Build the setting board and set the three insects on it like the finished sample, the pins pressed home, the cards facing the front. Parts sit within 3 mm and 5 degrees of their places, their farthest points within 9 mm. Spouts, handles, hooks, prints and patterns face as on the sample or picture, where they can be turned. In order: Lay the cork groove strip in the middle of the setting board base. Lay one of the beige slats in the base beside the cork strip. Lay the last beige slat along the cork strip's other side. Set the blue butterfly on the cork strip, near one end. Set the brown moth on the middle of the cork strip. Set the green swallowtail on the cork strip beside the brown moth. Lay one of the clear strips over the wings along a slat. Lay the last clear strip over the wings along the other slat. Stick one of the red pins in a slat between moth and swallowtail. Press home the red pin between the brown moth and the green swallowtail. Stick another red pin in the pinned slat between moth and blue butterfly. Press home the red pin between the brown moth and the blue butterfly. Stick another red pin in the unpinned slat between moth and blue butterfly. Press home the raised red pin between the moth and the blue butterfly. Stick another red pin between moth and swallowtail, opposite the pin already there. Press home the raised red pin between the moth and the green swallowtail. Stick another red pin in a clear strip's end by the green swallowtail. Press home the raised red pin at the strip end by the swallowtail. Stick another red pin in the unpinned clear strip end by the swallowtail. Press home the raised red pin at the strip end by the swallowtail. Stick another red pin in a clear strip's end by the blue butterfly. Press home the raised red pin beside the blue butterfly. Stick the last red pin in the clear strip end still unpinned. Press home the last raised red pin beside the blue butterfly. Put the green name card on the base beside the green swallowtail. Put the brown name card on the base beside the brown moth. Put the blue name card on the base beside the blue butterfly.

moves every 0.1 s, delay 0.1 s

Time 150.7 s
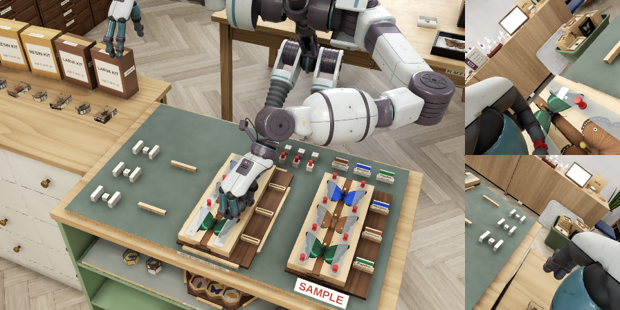C542 R416685593500600500463499407119t521486652i530630654m506630655e394687713 L500731454502599484566511574000t524457633i527429635m509445579e628686516

L500495500t500502500i500498500
L501490500501500500500t500506500i499493499m500501503
L501486501503500499500t500505501i499492500m500501507e496489499
L503487502506500498500i499495500m500502509e495487499
L505490504510500496500t501500500m500501509
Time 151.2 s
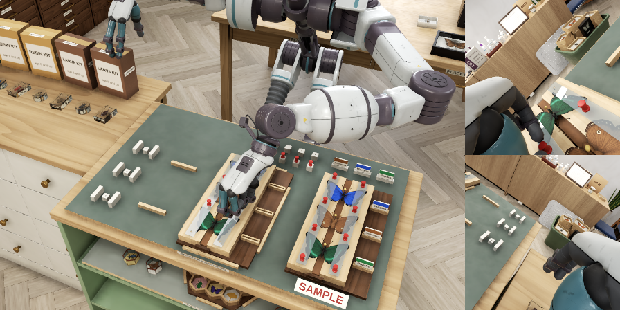C542 R416685593500600500463499407119t521486652i530630654m506630655e394687713 L501727454502599486566509575008t524462633i527422635m509446583e627682516

L509496505512500495500m500500507
L508500506510501496500i500501500
L507503505507501497500t500499500m500499503
L504506503504500498500
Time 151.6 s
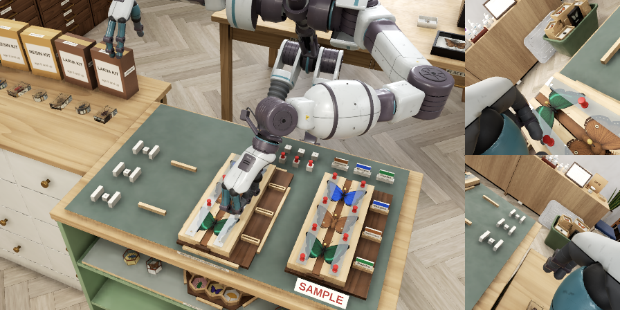C542 R416685592500600500463500407119t521486652i530630654m506630655e394687713 L504726457508600500567495574007t524462633i526422635m509446592e625681515

L501507501
L499509500
L500510499i500499501
L500511499
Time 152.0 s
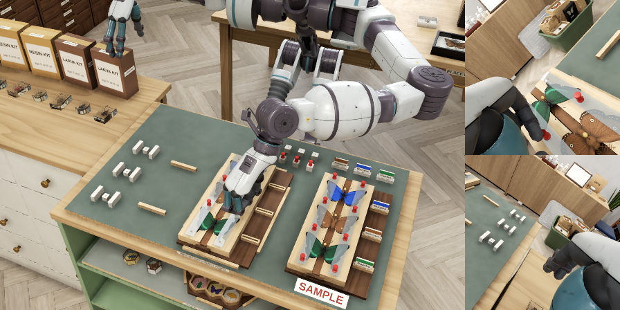C542 R416685593500600500463499407119t521486652i530630654m506630655e394687713 L504727457509600502566492575006t524461633i527424634m509446593e625682515

L500509499i500498502
L500509500i499497503
hold
Li499496504
